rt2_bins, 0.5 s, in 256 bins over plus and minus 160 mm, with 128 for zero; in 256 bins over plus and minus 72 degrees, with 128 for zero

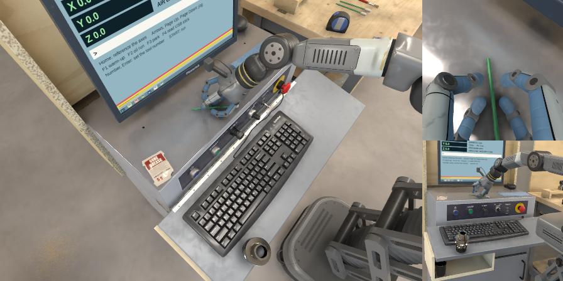R 667 197 989, 50 39 -77, 1 -89 -45, 31, tips 0 -23 123, 22 0 122, 0 21 122, -21 0 122. Camera 392 498 1498, 34 -37 -86, -75 -66 -1

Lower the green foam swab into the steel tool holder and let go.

0 126 126 125 128 128 128 213 128 129 129 127 128 129 128 127 129 129 128 129
